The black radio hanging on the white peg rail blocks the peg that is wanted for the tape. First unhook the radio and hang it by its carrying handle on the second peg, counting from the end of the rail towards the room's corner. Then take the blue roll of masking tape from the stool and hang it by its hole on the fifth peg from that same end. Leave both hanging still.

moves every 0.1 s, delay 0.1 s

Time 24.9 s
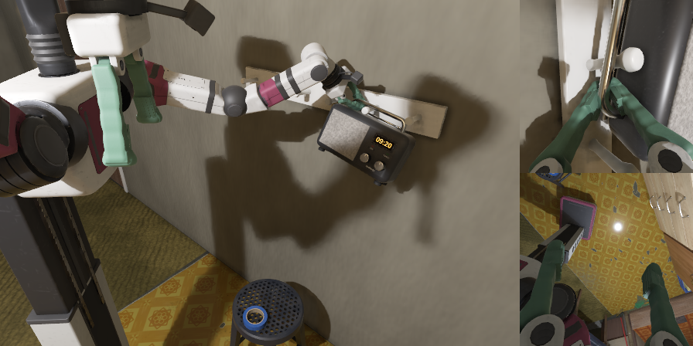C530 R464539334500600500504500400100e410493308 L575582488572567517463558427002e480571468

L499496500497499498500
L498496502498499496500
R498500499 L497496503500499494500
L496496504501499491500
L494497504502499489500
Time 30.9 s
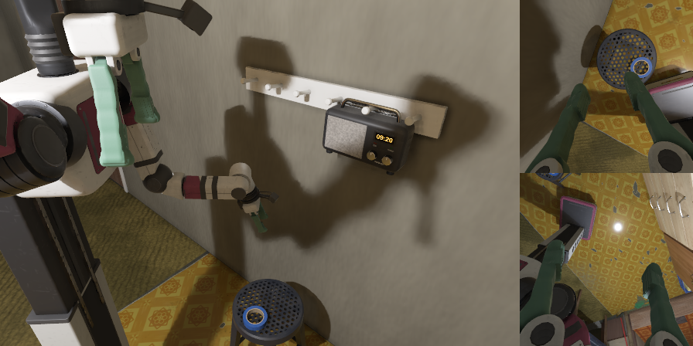C530 R464539334500600500504500400100e410493308 L499684470530595509494511401046e424622452

L483524483494494505500
R500500500 L490514489496497503500
L495506495
hold
hold
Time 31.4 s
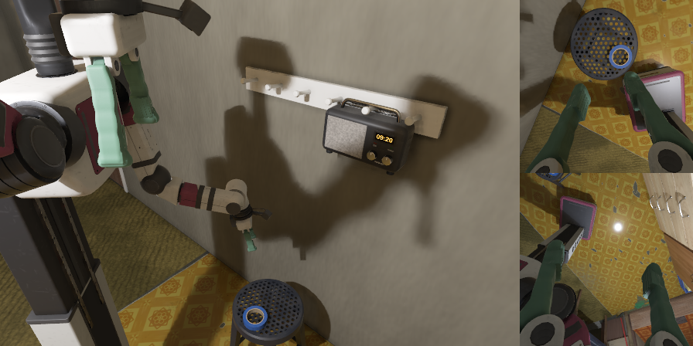C530 R463539334500600500504500400100e410493308 L490696463521598501504500400046e423622450

hold
hold
R500502500 L500502499
R500506500e500506500 L500505500e500506500
R500510500e500511500 L500509500e499511500
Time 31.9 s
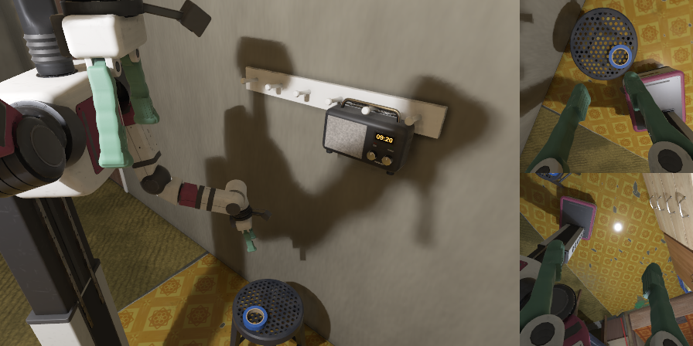C530 R463539334500600500504500400100e410493308 L490697463521598501504500400046e423622450

R500513500e500515501 L500514500e499515500
R500516500e500517501 L500517500e500518500
R500520500e500520500 L500520500e500520500
R500524500e500522498 L500524500e501520501
R500526500e501523497 L500526500e502520501
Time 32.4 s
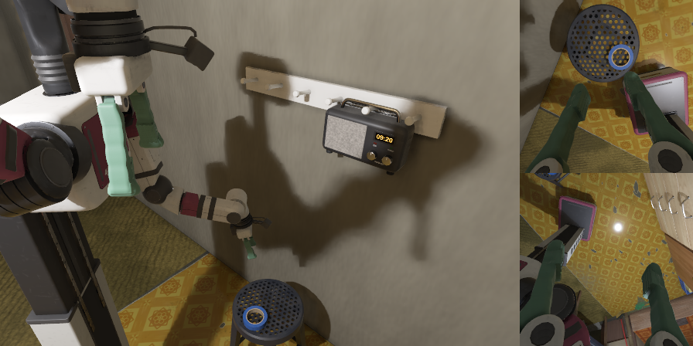C530 R463547334500600500504500400100e410502308 L490705463521598501504500400046e423631450

R500523500e500521499 L500522500e501520501
R500519500e500520500 L500519500e500520500
R499519500e500520500 L500519500e500520500
R499520500e500520500 L500520500e500520500
R500521500e500520500 L500521500e501520500
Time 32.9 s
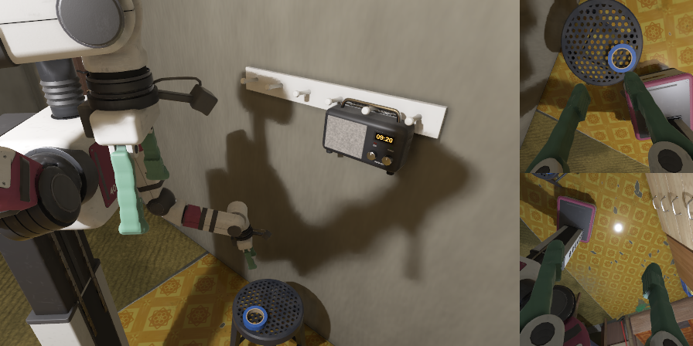C530 R463561334500600500504500400100e410514307 L490718463521598501504500400046e423642450

R500519500e500520501 L500520500e500520500
R500520500e500520500 L500520500e500520500
R500520500e500520500 L500520500e500520500
R500519500e500520501 L500519500e500520500
R500520500e500520500 L500520500e500520500
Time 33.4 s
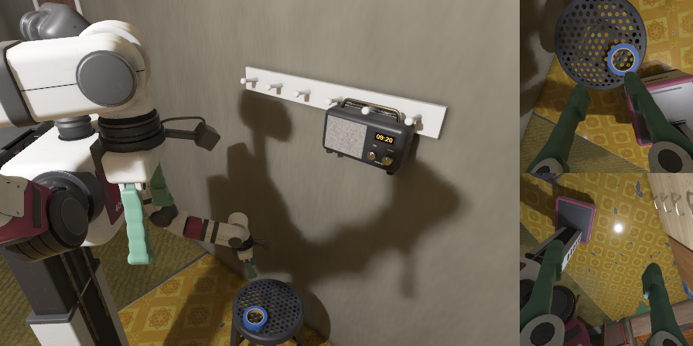C530 R463572334500600500504500400100e410525307 L490730463521598501504500400046e423653450

R500520500e500520500 L500520500e500520500
R500519500e500520501 L500519500e500520500
R500519500e500520501 L500519500e500520500
R500520500e500520500 L500521500e500520500
R500520500e500520500 L500520500e500520500
